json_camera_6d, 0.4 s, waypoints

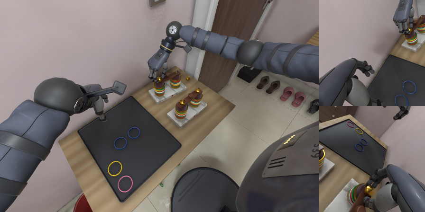R 0 -141 725, 4 57 82, -77 54 -34, 28, tips 15 25 124, 24 68 126, 6 68 126, -10 39 64, -21 39 59. L -185 11 479, 3 57 82, 27 79 -56, 64, tips 15 -7 124, 24 -86 126, 6 -86 126, -10 -40 66, -21 -38 59. Base. Camera 645, -3 -57 -82
{"right": {"position": [0.000, -0.141, 0.725], "rotation": [0.638, 0.618, -0.459, -0.769, 0.541, -0.341], "gripper": 0.028, "thumb": [0.015, 0.025, 0.124], "index": [0.024, 0.068, 0.126], "middle": [0.006, 0.068, 0.126], "ring": [-0.010, 0.039, 0.064], "little": [-0.021, 0.039, 0.059]}, "left": {"position": [-0.185, 0.011, 0.479], "rotation": [0.964, -0.236, 0.127, 0.266, 0.785, -0.559], "gripper": 0.064, "thumb": [0.015, -0.007, 0.124], "index": [0.024, -0.086, 0.126], "middle": [0.006, -0.086, 0.126], "ring": [-0.010, -0.040, 0.066], "little": [-0.021, -0.038, 0.059]}, "base": [0.000, 0.000, 0.000]}

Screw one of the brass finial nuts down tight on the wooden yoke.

{"right": {"position": [0.000, -0.141, 0.724], "rotation": [0.855, 0.407, -0.322, -0.518, 0.712, -0.474], "gripper": 0.028, "thumb": [0.015, 0.025, 0.124], "index": [0.024, 0.068, 0.126], "middle": [0.006, 0.068, 0.126], "ring": [-0.010, 0.040, 0.066], "little": [-0.022, 0.040, 0.059]}, "left": {"position": [-0.185, 0.012, 0.479], "rotation": [0.964, -0.236, 0.126, 0.265, 0.785, -0.559], "gripper": 0.063, "thumb": [0.014, -0.007, 0.124], "index": [0.023, -0.086, 0.126], "middle": [0.006, -0.085, 0.126], "ring": [-0.010, -0.040, 0.065], "little": [-0.020, -0.039, 0.058]}, "base": [0.000, 0.000, 0.000]}
